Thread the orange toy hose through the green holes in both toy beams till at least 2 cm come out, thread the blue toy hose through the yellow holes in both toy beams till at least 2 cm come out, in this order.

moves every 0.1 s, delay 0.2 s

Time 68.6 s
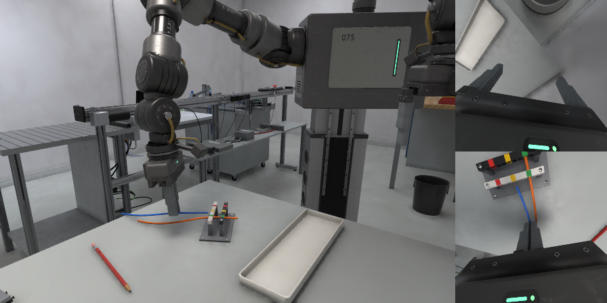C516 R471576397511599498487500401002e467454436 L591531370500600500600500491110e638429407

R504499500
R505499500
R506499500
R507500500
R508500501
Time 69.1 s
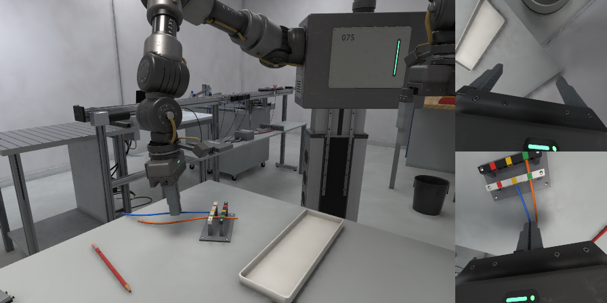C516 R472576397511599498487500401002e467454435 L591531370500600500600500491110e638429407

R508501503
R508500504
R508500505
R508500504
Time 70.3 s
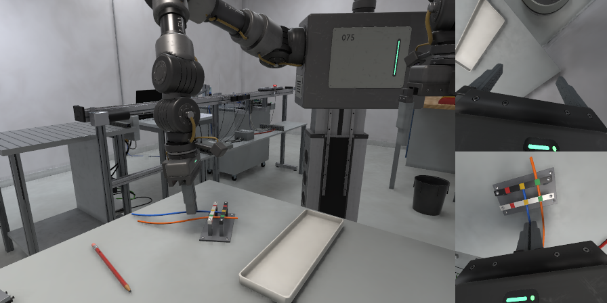C516 R482576398511599498487500401002e469453434 L591531370500600500600500491110e638429407

R513498498
R509499498
R506500499
hold
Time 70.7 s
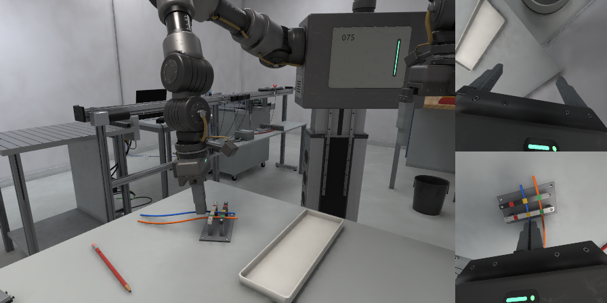C516 R487575397511599498487500401002e471452431 L591531370500600500600500491110e638429407

hold
hold
R500500500500500500511
hold
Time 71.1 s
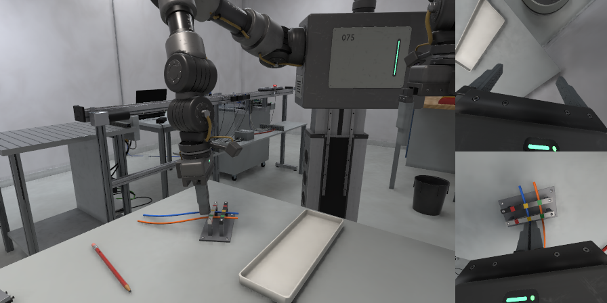C516 R488575397511599498487500401002e472452431 L591531370500600500600500491110e638429407

hold
hold
R500498500
R500491500500500501500
R500482500500500502516e498489508
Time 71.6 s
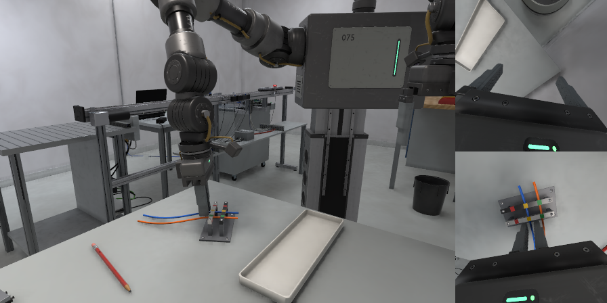C516 R488575397511599498487500401013e472452431 L591531370500600500600500491110e638429407

R498471501501500504500e497483513
R495464501501500505526e495482518
R490462502501500506500e498478517
R488463502501500506500e502476515
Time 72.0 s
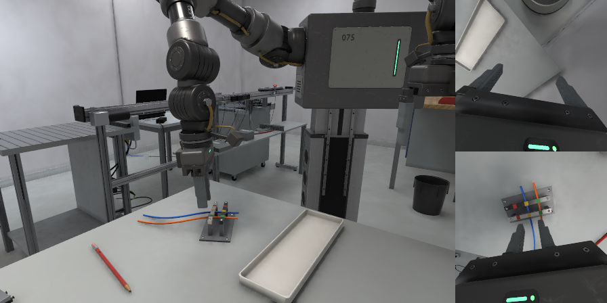C516 R488568397508600499487500401036e471449433 L591531370500600500600500491110e638429407

R488469502501500505500e504479511
R490476501501500504500e501487510
R494487500
hold
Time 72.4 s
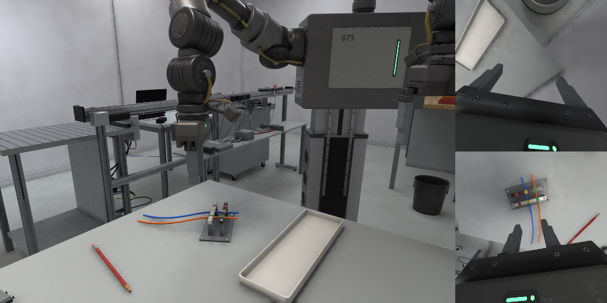C516 R484555398501600500487500401040e471440439 L591531370500600500600500491110e638429407

hold
hold
R501499500
hold
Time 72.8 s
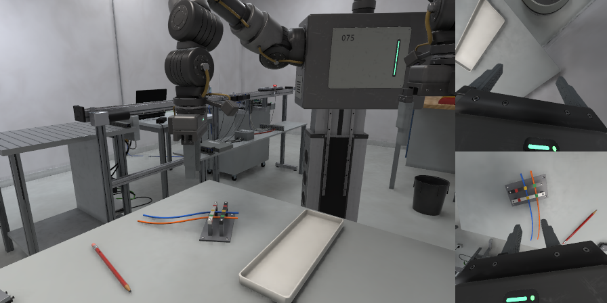C516 R482553398500600500487500401040e471439441 L591531370500600500600500491110e638429407

hold
hold
hold
hold
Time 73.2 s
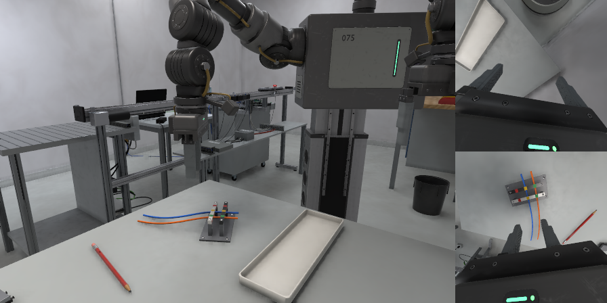C516 R483553398500600500487500401040e471439441 L591531370500600500600500491110e638429407

hold
hold
hold
hold
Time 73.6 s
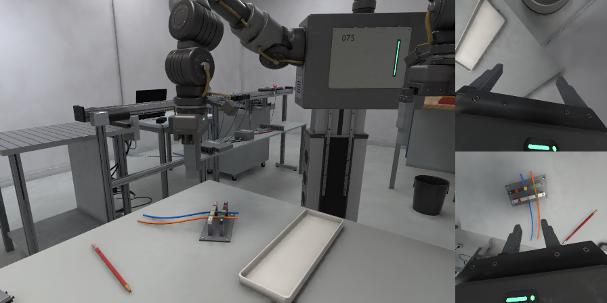C516 R483553398500600500487500401040e471439441 L591531370500600500600500491110e638429407

hold
hold
hold
hold
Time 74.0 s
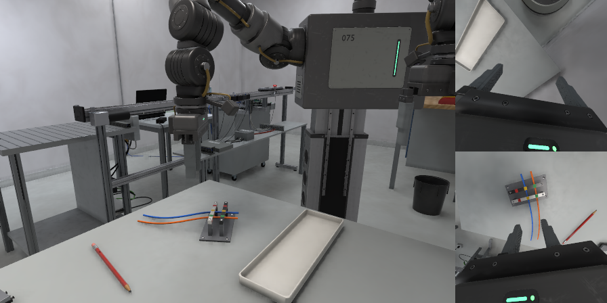C516 R483553398500600500487500401040e471439441 L591531370500600500600500491110e638429407

done
